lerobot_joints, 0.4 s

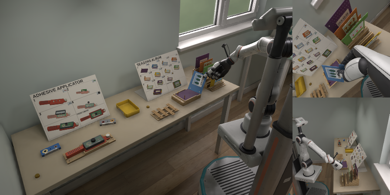R joints 15 -8 128 32 64 -1, 515 100 160, -2 90 -44, 69 -31 -66, 0, tips 21 56 176, 23 75 179, 9 63 89, -14 61 80, -31 60 72. Torso joints 378. Base. Camera -716 944 924, 80 -25 -54, -32 -95 -4
{"j1.pos": 15.2, "j2.pos": -7.6, "j3.pos": 127.6, "j4.pos": 32.1, "j5.pos": 63.7, "j6.pos": -0.6, "grip.pos": 0, "thumb_x.pos": 21.2, "thumb_y.pos": 56.3, "thumb_z.pos": 175.9, "index_x.pos": 23.5, "index_y.pos": 75.4, "index_z.pos": 178.7, "middle_x.pos": 8.9, "middle_y.pos": 63.5, "middle_z.pos": 89.1, "ring_x.pos": -14.2, "ring_y.pos": 61.2, "ring_z.pos": 79.5, "little_x.pos": -31.4, "little_y.pos": 59.7, "little_z.pos": 72.2, "t1.pos": 377.8, "forward.pos": 0.0, "left.pos": 0.0, "turn_left.pos": 0.0}

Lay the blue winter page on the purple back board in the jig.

{"j1.pos": 14.5, "j2.pos": -6.2, "j3.pos": 129.3, "j4.pos": 31.0, "j5.pos": 64.7, "j6.pos": 15.4, "grip.pos": 0, "thumb_x.pos": 26.4, "thumb_y.pos": 94.6, "thumb_z.pos": 157.8, "index_x.pos": 31.3, "index_y.pos": 34.2, "index_z.pos": 157.6, "middle_x.pos": 8.9, "middle_y.pos": 63.5, "middle_z.pos": 88.9, "ring_x.pos": -14.3, "ring_y.pos": 61.5, "ring_z.pos": 79.2, "little_x.pos": -30.9, "little_y.pos": 59.8, "little_z.pos": 72.3, "t1.pos": 377.8, "forward.pos": 0.1, "left.pos": -0.2, "turn_left.pos": 0.0}
